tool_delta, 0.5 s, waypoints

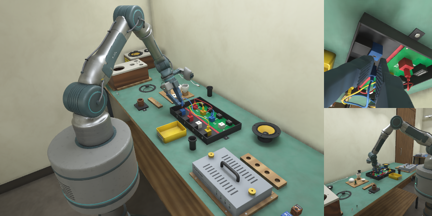R 44 714 1226, 36 87 -33, 75 -7 66, 9. Base. Camera 784, -5 51 86, 100 10 0

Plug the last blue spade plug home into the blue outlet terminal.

R507498516499499500491 B500500500
